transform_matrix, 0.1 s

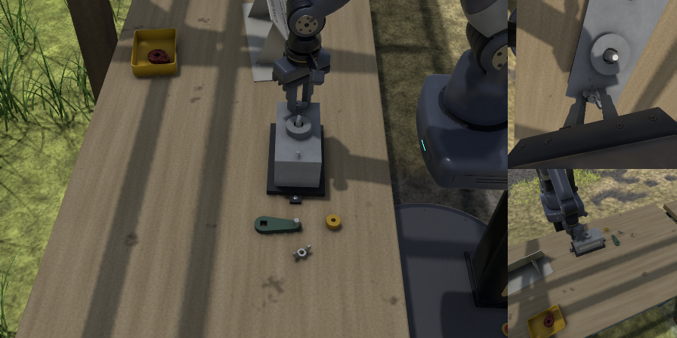R 438 18 103, 1 -1 -100, 81 58 0, 27. Base. Camera 471 964 958, 5 -66 -75, -100 -6 -1
matrix: -0.582 0.813 0.008 0.438 0.813 0.582 -0.005 0.018 -0.009 0.004 -1.000 0.103; gripper: 0.027
base: 0.000 0.000 0.000

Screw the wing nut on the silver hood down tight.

matrix: -0.584 0.812 0.008 0.438 0.812 0.584 -0.006 0.018 -0.010 0.003 -1.000 0.103; gripper: 0.036
